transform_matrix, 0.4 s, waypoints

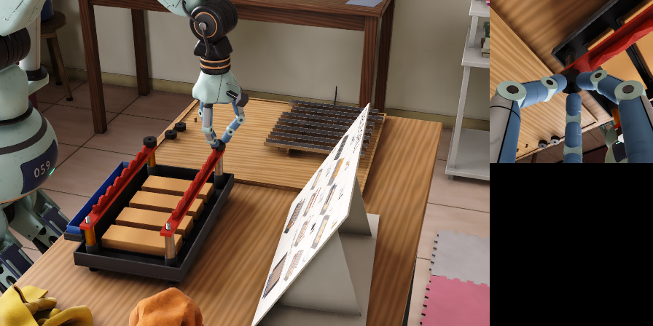R 516 -37 924, 1 0 -100, -90 -44 0, 15, tips 0 -15 146, 15 7 146, -13 10 146. Base. Camera 1010 -1247 1585, -30 82 -48, 94 33 -1
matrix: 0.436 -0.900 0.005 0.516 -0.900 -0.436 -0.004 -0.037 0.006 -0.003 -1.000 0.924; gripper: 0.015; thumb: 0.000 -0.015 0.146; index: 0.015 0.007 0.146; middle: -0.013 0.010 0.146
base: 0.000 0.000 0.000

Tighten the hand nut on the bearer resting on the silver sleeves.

matrix: 0.425 -0.905 0.001 0.516 -0.905 -0.425 -0.001 -0.037 0.002 -0.001 -1.000 0.925; gripper: 0.001; thumb: 0.000 -0.010 0.143; index: 0.005 0.003 0.141; middle: -0.006 0.003 0.141
